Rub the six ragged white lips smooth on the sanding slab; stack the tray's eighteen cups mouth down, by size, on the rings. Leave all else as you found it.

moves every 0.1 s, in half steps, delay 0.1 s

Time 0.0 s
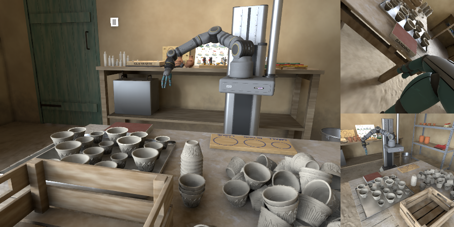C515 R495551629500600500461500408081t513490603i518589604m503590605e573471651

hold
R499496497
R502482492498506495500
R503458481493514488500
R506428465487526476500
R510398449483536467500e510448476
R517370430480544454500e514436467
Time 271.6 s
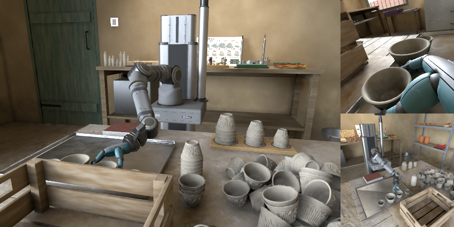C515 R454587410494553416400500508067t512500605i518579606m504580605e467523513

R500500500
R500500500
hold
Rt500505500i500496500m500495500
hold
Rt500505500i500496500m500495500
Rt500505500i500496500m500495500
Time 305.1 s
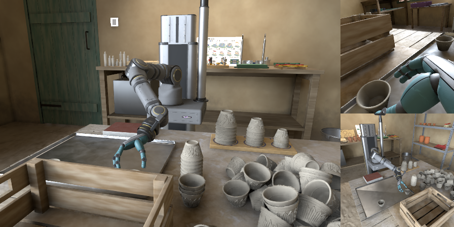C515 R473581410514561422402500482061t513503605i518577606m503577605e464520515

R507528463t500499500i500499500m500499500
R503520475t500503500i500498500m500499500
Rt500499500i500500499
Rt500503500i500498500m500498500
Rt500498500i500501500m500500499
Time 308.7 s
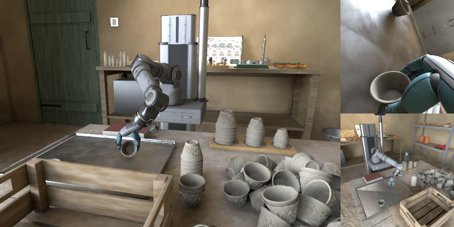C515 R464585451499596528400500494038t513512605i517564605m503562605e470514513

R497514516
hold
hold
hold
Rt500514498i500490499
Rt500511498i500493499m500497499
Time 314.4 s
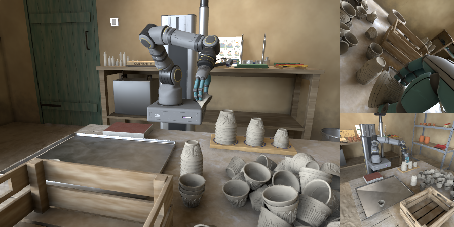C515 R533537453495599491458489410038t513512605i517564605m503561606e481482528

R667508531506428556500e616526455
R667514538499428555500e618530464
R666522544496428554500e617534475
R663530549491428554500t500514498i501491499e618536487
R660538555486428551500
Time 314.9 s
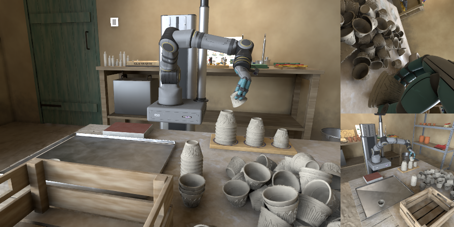C515 R565538458462591484511488401038t513512605i517564605m503561606e504487519

R658544556482430549500
R655554556479430548500
R651562556476432544500
R639578553474434539500
R624592548472442533500
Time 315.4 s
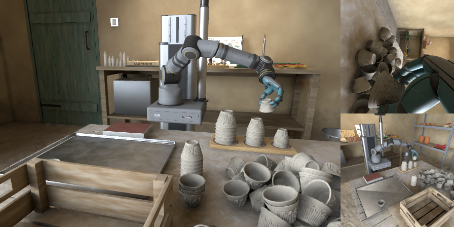C515 R597547468448571452559490420038t512512605i519564606m503561606e528495520

R593596537478454522500e570568512
R562592524484470514500
R530566512
hold
R502512501500496500500
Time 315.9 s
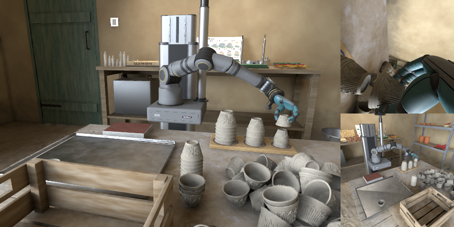C515 R615564474455554429581492442038t512512605i519564606m503561606e541507523

hold
hold
hold
hold
R497524501
R496548500501500498500
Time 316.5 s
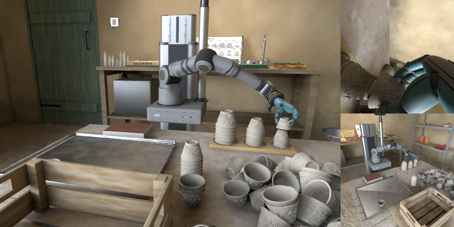C515 R615566475456554428582492444038t512512605i519564606m503561606e541508523

R496560500
R496550500
R497532501
hold
hold
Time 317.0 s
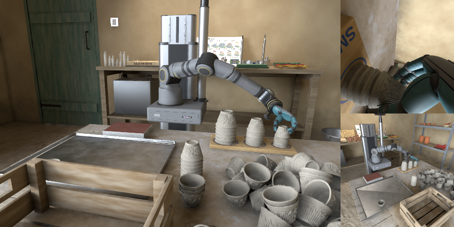C515 R615575475456554428582492444038t512512605i519564606m503561606e543512522

hold
Rt502511499i499493499m501496499
R498498499502502501500t501504500i500498500m500498500
Rt500499500i500501500m500501500
R497492501t500499500i500501500m500501500
R493470501501502498500t500498500i500502500m500502500
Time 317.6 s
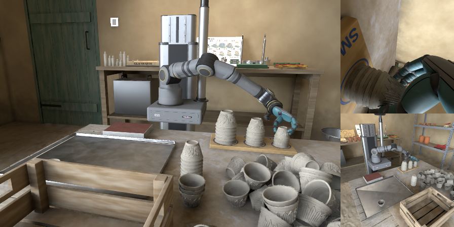C515 R615575475456555429582493443040t511511605i518565606m503562606e543513523

R482444500504508496500t500498500i500502500m500502500
R451416491510520489500t500495500i500505500m500507500
R414402475518534482500t501493500i500508500m500512500e428430478
R377402460523546476500t501496500m500510499e405426471
R355412446526552470500t501498500e389430472
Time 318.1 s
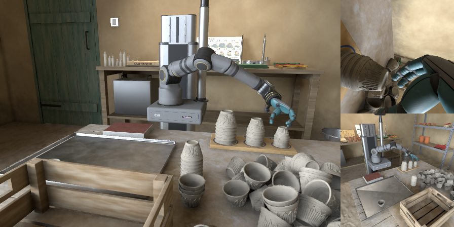C515 R609565474453560435576492436052t511506605i518571606m503569606e538505521

R343424438525556468500i499501500e381436479
R336436435522558464500t501500500e377442488
R331444432520558463500e377450495
R329452431519558462500e377458504
R327458430515558461500e380466512
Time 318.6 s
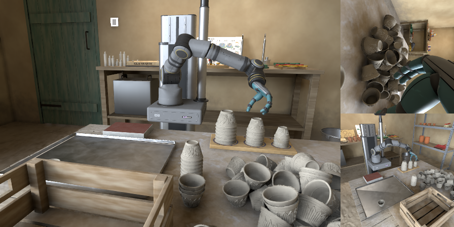C515 R579550463450580465546490412059t512504605i518575606m503575605e514492517

R326464432511558461500e386472519
R324468436507560459500e389478526
R323476439505558458500e394484530
R321482443502560456500e396490534
R320488445499560457500e402496536
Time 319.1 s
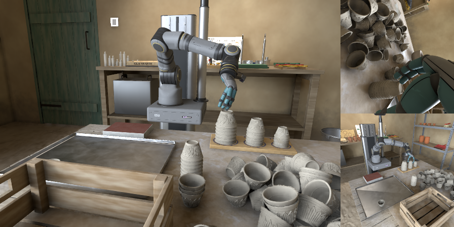C515 R545544450466594490504491401058t513504605i518574606m503575605e490486521

R319496451494560457500e407502539
R319504455490560457500e411508541
R318512462485560457500
R318518466483560458500
R320526471480560459500
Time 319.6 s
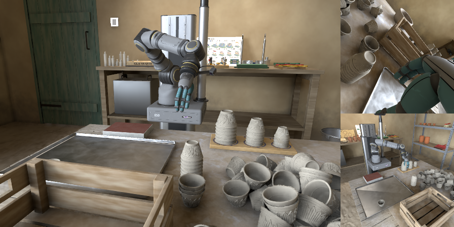C515 R510544440494600495461493408058t513504605i518574606m503575605e471487528

R322534477477560462500
R324542482473560464500e435528541
R324550487469558467500e438534539
R326558490467558468500e442540536
R328564496465558472500e447544532
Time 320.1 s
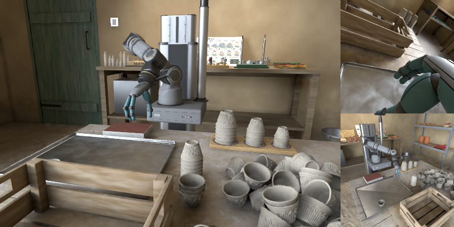C515 R475550435515596477426495433058t513504605i518574606m503575605e458491537

R334568498461558474500e452548525
R335572501460558478500e454556520
R336574502458558481500e458566513
R337574500456558485500e459580506
R342572500456556490500e465588498
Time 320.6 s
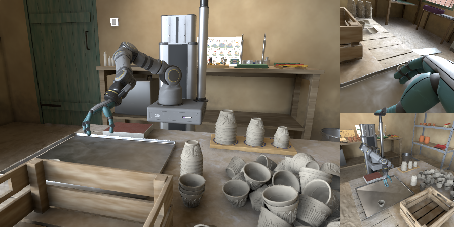C515 R441564433516583446405498468058t513504605i518574606m503575605e448501542

R352570498459554493500e473596491
R375564501464546496500
R402554501471536499500
R439534501482524500500
R470518498
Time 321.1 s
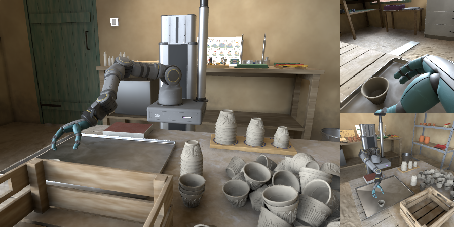C515 R412577432498565424400500503058t513504605i518574606m503575605e442518541

hold
hold
hold
R500498500
R499506488
R498518468
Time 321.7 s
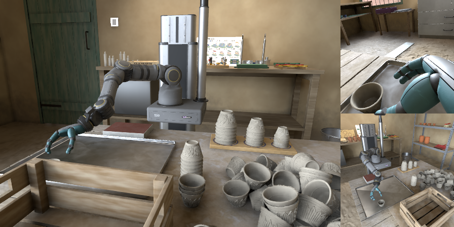C515 R408579431494562422400500508058t513504605i518574606m503575605e442521540

R498532450
R497538443
R497538447499500502500
R498534454
R499524466
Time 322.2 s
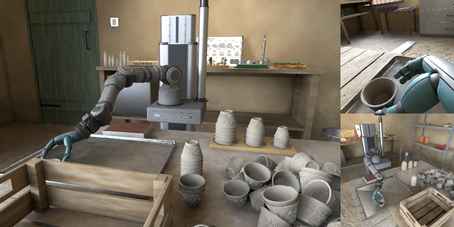C515 R408584423494562422400500508058t513504605i518574606m503575605e447528531

hold
hold
hold
R500500500
hold
Rt500502500i500499500m501497500
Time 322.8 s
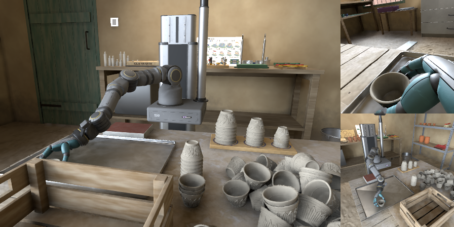C515 R408587419493561421400500508058t513504605i518574606m503575605e451532527

Rt500505500i500497500m501495500
Rm500495500
Rt500504500i500497500m500495500
Rt500504500i500497500m500495500
Rt500504500i500496500m500495500
Rt500504500m500495500
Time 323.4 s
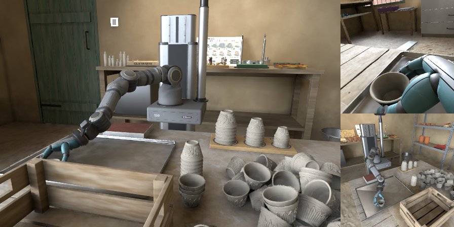C515 R408588419493561421400500508048t513509605i517571606m503568605e451532527

Rt500504500i500496500m500495500
Rt500499500i500495500m500499500
Rt500500499i500500499
Rt500506499i500498499m500498499
Rt501513498i500495499m500496499
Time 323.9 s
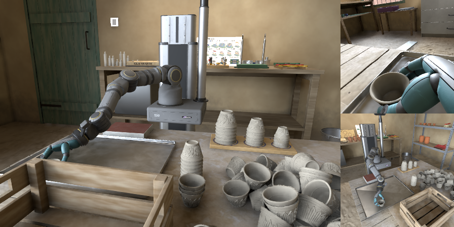C515 R408588419493561421400500508043t513510604i517567605m503564605e451532527

R502496501503500499500t501515498i500492499m500495499
R513482511512498499500
R529468523523498498500t501514498i500491499m500494499
R555464543544496497500e486434520
R578470559564494496500m500494499e494428517
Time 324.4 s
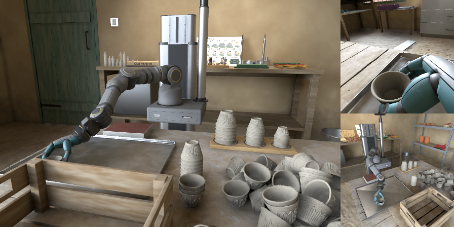C515 R410585421494567426400500508040t513513604i518566605m503564605e450529527

R596480572580490495500
R606490579589490495500
R611496582592490494500
R613498583593490497500
R613500583593490497500
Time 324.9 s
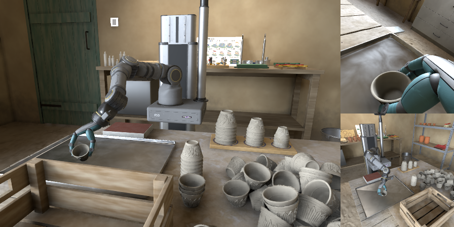C515 R429583437499596471400499502040t513513604i518566605m503563605e451516528

R610502581589490500500
R599506571580492500500
R583512559569494501500
R559520543551496501500
R540522528533498501500
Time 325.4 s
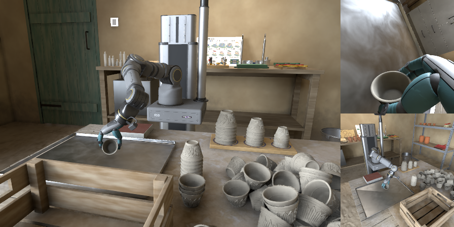C515 R448584453498597525400500496040t513513604i518566605m503563605e461514519

R521518517518498500500
hold
hold
R500500500
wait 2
Rt500507500i500496500m500497500
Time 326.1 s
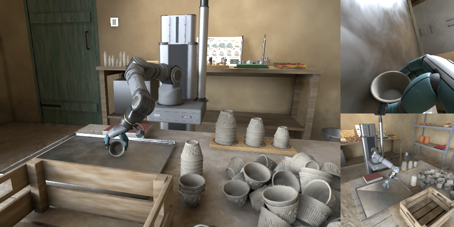C515 R452587456498593536400500495040t513513604i518566605m503563605e464517516

Rt499500500i500499500m500499500
Rt500499500i500501500m500501500
R500500500496500500500t500499500i500502500m500502500e489504508
R499498502480500499500t500499500i500503500m500503500e472486526
R499496506459500498500t500498500i500503500m500503500
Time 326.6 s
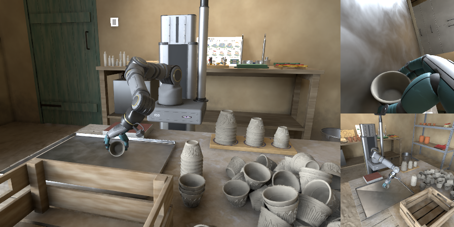C515 R452587456498594535400500495044t513510604i518568605m503565606e464517516

R497496510432500498500t500495500i500505500m500508500
R497496514412500497500e420448599
R498498517400500495500i500502500e424454610
R502502519396500493500e431472609
R505506518396500493500e441494598
